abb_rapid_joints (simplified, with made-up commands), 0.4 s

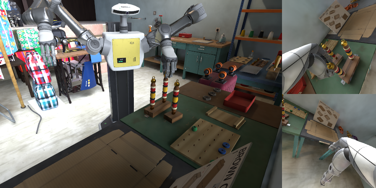R joints 29 147 -46 117 -33 33 162, 424 -473 1079, 0 0 -100, 100 0 0, 104, tips 9 -10 133, 25 112 135, 7 113 135, -11 113 131. L joints 118 59 -105 127 70 -62 96, 609 86 1003, 0 0 -100, -100 6 0, 24, tips 15 -30 135, 26 -70 136, 7 -70 136, -10 -44 71. Torso joints 586. Base. Camera 1362 -345 1305, -84 32 -44, 35 94 1
T_ROB_R: MoveAbsJ [29.4,146.8,-46.2,117.3,-32.9,33.5,162.4], v10, fine, tool0;
T_ROB_R: g_MoveTo 103.7;
T_ROB_R: Set_thumb [8.8,-10.0,133.1];
T_ROB_R: Set_index [24.9,112.3,134.9];
T_ROB_R: Set_middle [6.5,112.7,135.3];
T_ROB_R: Set_ring [-11.4,113.1,131.3];
T_ROB_L: MoveAbsJ [117.9,58.8,-105.4,126.6,69.9,-61.7,96.1], v10, fine, tool0;
T_ROB_L: g_MoveTo 23.8;
T_ROB_L: Set_thumb [15.2,-30.1,134.6];
T_ROB_L: Set_index [25.5,-70.3,135.5];
T_ROB_L: Set_middle [6.5,-70.0,135.7];
T_ROB_L: Set_ring [-10.3,-43.8,70.8];
Set_torso [585.7];
Set_base [0.0,0.0,0.0];

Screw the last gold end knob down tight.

T_ROB_R: Set_thumb [8.8,-9.9,133.1];
T_ROB_R: Set_index [24.9,112.2,134.9];
T_ROB_L: g_MoveTo 3.2;
T_ROB_L: Set_thumb [15.4,-33.1,134.9];
T_ROB_L: Set_index [25.7,-68.5,134.7];
T_ROB_L: Set_middle [6.5,-61.1,135.8];
T_ROB_L: Set_ring [-10.3,-43.8,70.9];
Set_base [0.1,0.0,0.0];
